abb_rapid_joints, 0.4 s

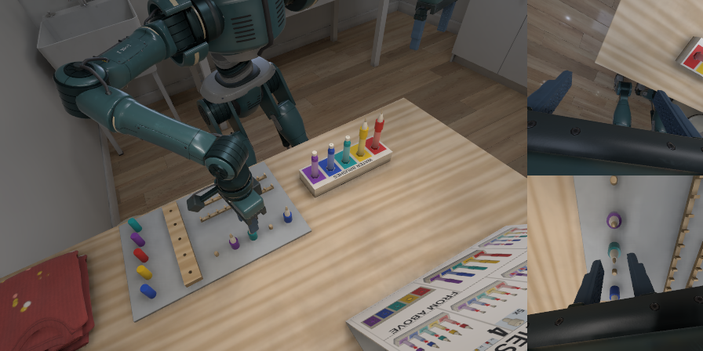R joints 105 59 -121 92 -82 72 -60, 480 -362 78, 0 0 -100, -100 0 0, 33. L joints 103 54 -87 98 -81 102 -135, 462 278 244, 0 0 -100, 0 -100 0, 110. Torso joints 364. Base. Camera 829 -492 640, -57 32 -75, 62 77 -14
T_ROB_R: MoveAbsJ [105.2,58.7,-120.8,91.6,-82.4,72.5,-60.3], vmax, fine, tool0;
T_ROB_R: g_MoveTo 32.9;
T_ROB_L: MoveAbsJ [102.9,54.5,-86.8,98.0,-80.5,102.4,-135.3], vmax, fine, tool0;
T_ROB_L: g_MoveTo 110.0;
Set_torso [364.2];
Set_base [0.0,0.0,0.0];

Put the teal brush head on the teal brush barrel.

T_ROB_R: MoveAbsJ [99.6,57.2,-121.5,89.5,-84.3,67.2,-60.2], vmax, fine, tool0;
T_ROB_R: g_MoveTo 27.9;
Set_base [-0.2,0.1,0.0];
